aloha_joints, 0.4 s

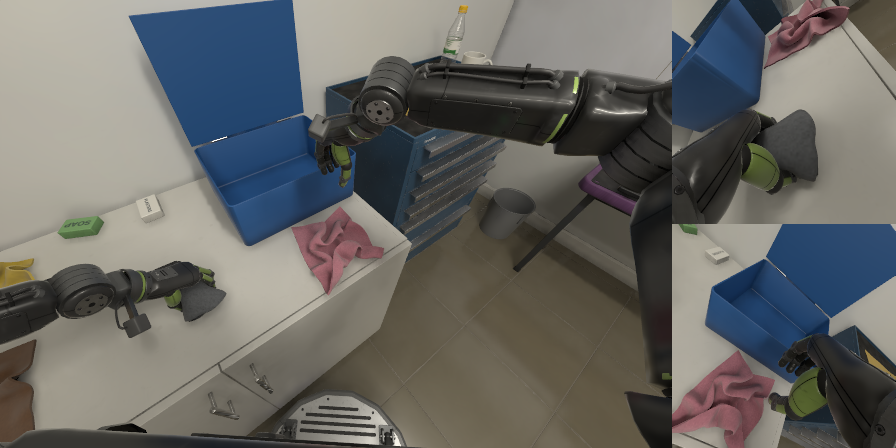R joints 106 21 -99 91 84 -55 36, 531 30 239, 0 -1 -100, 77 64 0, 39, tips 15 20 124, 21 75 125, 4 74 125, -13 75 121, -27 77 110. L joints 92 93 -126 123 67 -25 3, 342 338 14, 1 1 -100, -83 55 0, 35, tips 16 -25 124, 21 -74 125, 4 -75 125, -12 -70 122, -28 -72 109. Torso joints 387. Base. Head 3 49. Camera 100 6 574, 66 3 -75, 5 -100 0
[1.601, 1.624, -2.194, 2.143, 1.166, -0.435, 0.058, 0.36, 0.016, -0.025, 0.124, 0.021, -0.074, 0.125, 0.004, -0.075, 0.125, -0.012, -0.070, 0.122, -0.028, -0.072, 0.109, 1.857, 0.362, -1.735, 1.586, 1.469, -0.962, 0.628, 0.41, 0.015, 0.020, 0.124, 0.021, 0.075, 0.125, 0.004, 0.074, 0.125, -0.013, 0.075, 0.121, -0.027, 0.077, 0.110, 0.387, 0.000, 0.000, 0.000, 0.049, 0.850]

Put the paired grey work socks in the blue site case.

[1.600, 1.621, -2.196, 2.139, 1.170, -0.433, 0.054, 0.55, 0.015, -0.012, 0.124, 0.021, -0.080, 0.126, 0.004, -0.080, 0.126, -0.012, -0.081, 0.121, -0.028, -0.083, 0.109, 1.856, 0.361, -1.735, 1.584, 1.470, -0.962, 0.627, 0.41, 0.015, 0.020, 0.124, 0.021, 0.075, 0.125, 0.004, 0.074, 0.125, -0.013, 0.075, 0.121, -0.027, 0.076, 0.110, 0.387, 0.000, 0.000, 0.000, 0.048, 0.850]
